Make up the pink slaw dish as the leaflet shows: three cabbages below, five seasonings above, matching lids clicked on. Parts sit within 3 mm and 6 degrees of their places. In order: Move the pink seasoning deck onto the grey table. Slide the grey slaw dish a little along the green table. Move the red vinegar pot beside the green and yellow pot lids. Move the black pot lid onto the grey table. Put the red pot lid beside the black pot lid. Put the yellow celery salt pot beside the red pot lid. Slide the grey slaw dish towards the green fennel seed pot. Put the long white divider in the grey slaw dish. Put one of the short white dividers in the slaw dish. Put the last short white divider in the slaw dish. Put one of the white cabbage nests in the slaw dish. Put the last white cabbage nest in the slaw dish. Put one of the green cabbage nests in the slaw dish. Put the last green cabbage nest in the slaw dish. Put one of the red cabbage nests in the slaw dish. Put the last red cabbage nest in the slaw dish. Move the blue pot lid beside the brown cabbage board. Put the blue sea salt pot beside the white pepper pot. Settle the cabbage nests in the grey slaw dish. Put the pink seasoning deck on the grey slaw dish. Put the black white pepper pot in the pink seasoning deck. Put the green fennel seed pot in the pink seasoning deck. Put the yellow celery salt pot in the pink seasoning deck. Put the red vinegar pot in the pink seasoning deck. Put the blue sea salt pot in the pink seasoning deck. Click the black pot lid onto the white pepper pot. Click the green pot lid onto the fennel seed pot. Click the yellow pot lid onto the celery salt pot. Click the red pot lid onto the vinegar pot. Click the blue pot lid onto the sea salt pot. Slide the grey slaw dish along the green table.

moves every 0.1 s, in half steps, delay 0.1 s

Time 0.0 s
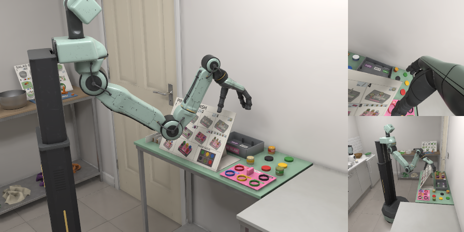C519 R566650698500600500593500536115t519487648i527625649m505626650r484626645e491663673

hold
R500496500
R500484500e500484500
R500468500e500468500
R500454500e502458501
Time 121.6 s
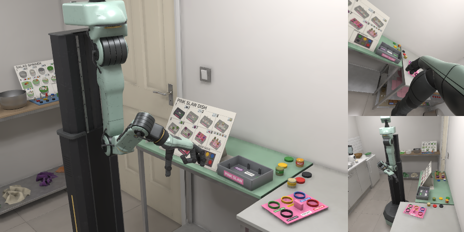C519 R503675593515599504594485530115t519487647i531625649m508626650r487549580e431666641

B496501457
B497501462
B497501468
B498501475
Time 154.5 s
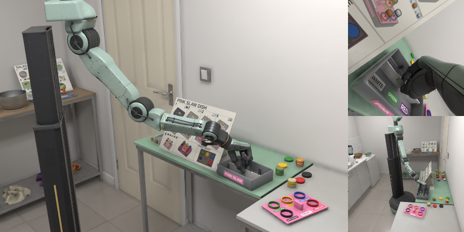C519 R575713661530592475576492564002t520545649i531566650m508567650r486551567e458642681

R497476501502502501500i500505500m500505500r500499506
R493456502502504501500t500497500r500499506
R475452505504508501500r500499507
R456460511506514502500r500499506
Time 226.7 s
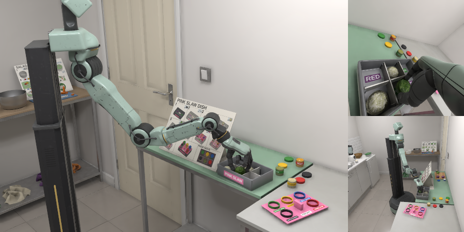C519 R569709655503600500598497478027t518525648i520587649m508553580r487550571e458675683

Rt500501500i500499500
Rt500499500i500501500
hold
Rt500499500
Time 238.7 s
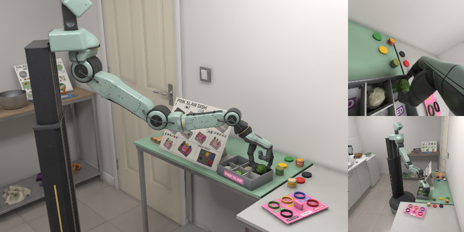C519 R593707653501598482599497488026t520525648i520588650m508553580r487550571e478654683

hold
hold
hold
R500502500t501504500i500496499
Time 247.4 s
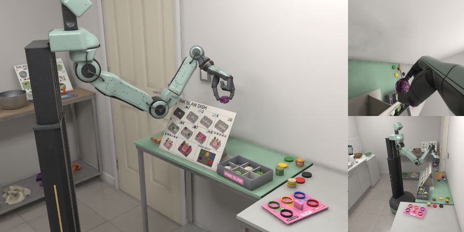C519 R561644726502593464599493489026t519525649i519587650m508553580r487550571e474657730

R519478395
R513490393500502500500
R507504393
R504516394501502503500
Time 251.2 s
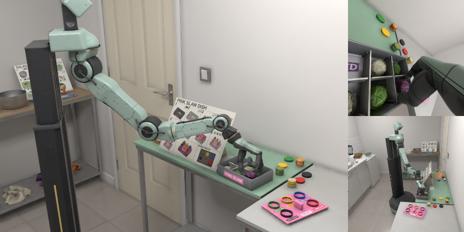C519 R579709642499594466599497489026t519525649i519587650m508553580r487550571e468667684

Rt500499500i500501500
hold
Rt500499500i500501500
R500496500
R500476500
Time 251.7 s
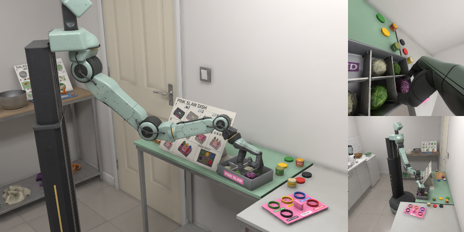C519 R579710642499594466599498489029t519523649i519589650m508553580r487550571e468667684

R499452504
R496428513502502501500
R493412527504504499500
R490408543507504498500m500499504r500499503
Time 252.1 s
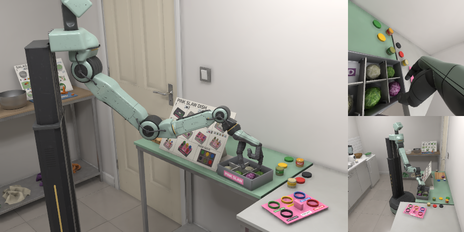C519 R579697644499594467599497488029t519523649i519589650m508553580r487550571e469666684

R489414555509506499500m500499506r500499505
R487418561509508499500m500500507r500499506
R485420567509508499500m500500505r500500505
R482424568511508497500
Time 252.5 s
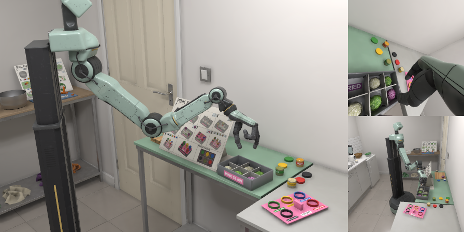C519 R576678657500596473598495483029t519523649i519589650m508552586r487548577e471664688

R484426570511508497500m500500502
R483428572511508497500r500500501
R484428575511508497500
R484432577511508497500
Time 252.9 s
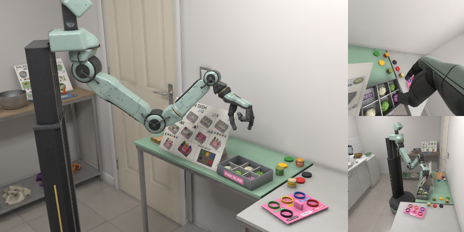C519 R573662673503598481597493477029t519523649i519589650m508552589r487549579e474662693

R483434579510508495500
R482440582510508495500
R483448587513510494500
R483460591513512494500
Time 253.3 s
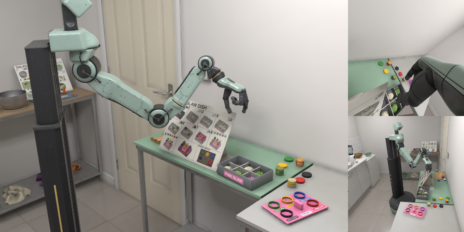C519 R569648691507599488595490470029t519523649i519589650m508552589r487549580e478658702

R481474597513512494500
R478492600513512494500
R475508599513512494500
R472520594510514495500
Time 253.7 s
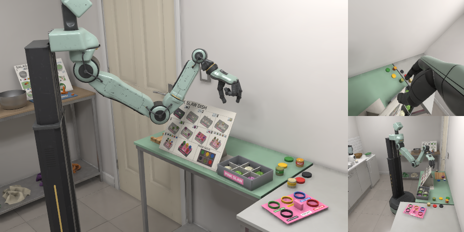C519 R565644713512599497591488460029t519523649i519589650m508552589r487549580e477658714

R471530591510514495500
R467538588510514495500
R462542586509512497500
R459542583509512497500
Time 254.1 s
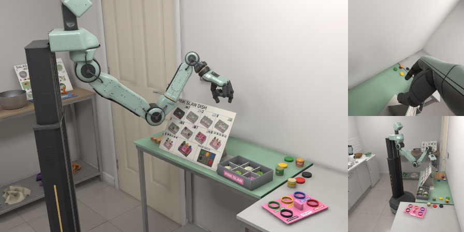C519 R558651734517599503585487449029t519523649i519589650m508552589r487549580e470664726

R457544581508514496500
R457546581507514498500
R457548581509514499500
R457548581509514497500
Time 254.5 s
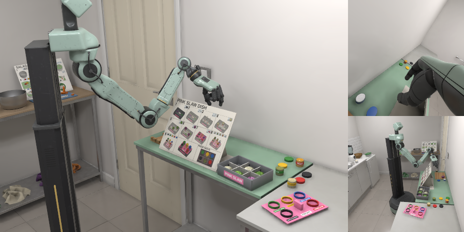C519 R549661753520598507579488440029t519523649i519589650m508552589r487549580e459671735

R458550579508516496500
R462552578507516498500
R471558579509514499500
R483566574511514499500
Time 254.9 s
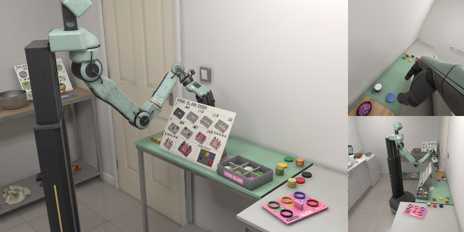C519 R541673771524596511571490430029t519523649i519589650m508552589r487549580e449675742

R493576567511512499500
R505580556511506497500
R511580544511502497500
R511566531511500499500
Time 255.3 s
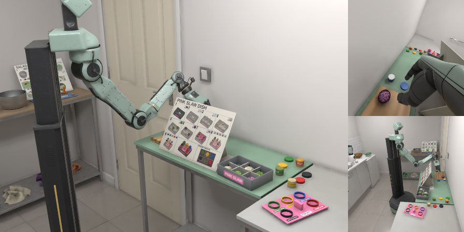C519 R540690785527595516565495424029t519523649i519589650m508552589r487549580e444677746

R511544518507498498500
R506522506
R502506501
R501500498502500501500
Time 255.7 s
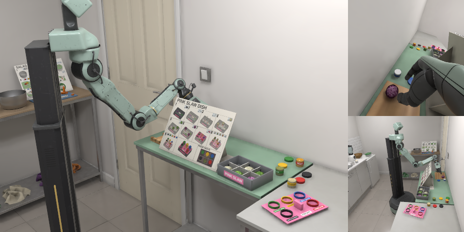C519 R542698789527594520565497424029t519523649i519589650m508552589r487549580e443678745

hold
hold
hold
hold
R508510509t500497500i500503500
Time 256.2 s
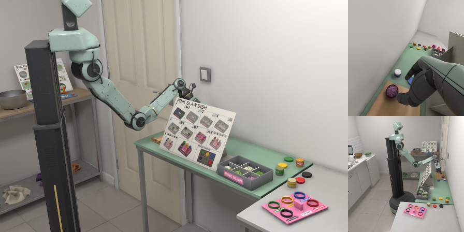C519 R542698789527594521565498424029t519523649i519589650m508552589r487549580e443678745

R518524516t500496500i500504500
R524536522
R526544523
R520544517
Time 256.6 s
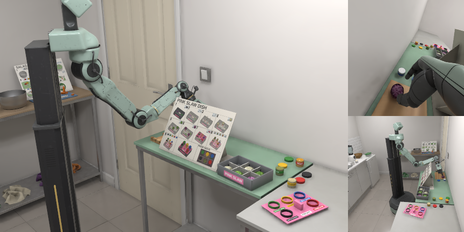C519 R546705793527594520565498424034t519519649i519593650m508552589r487549580e445676747

R511538510501500498500
R505532504
R501528503
R500516500
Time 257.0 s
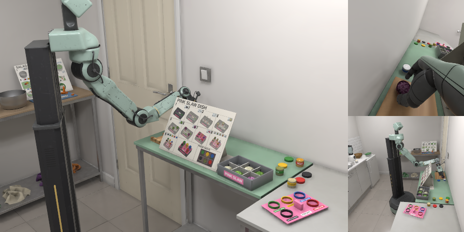C519 R549713795527594520565497424035t519519649i519593650m508552589r487549580e446675748

hold
hold
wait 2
Rt500505500i500496500
Rt500506500i500494500
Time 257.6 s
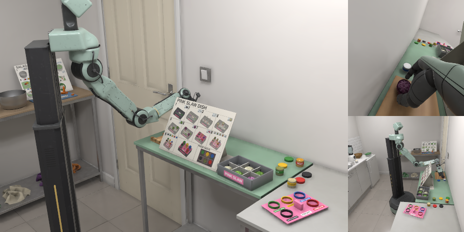C519 R549714795528594521565497424035t519519649i519593650m508552589r487549580e446675747

Rt500506500i500494500
hold
Rt501505499i501495499m500500497r500500497
Rm500500496r500500496
R496488499t500506499i500494499
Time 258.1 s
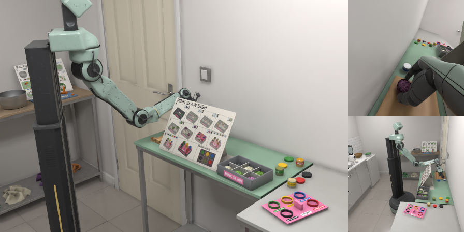C519 R549714795528594521565497424028t519524649i519589650m508552588r487549579e446675747

R488466498i500494499m500500496r500500497
R478440495m500500496r500500497
R469418492500498500500m500500496r500500497
R463406486500494500500
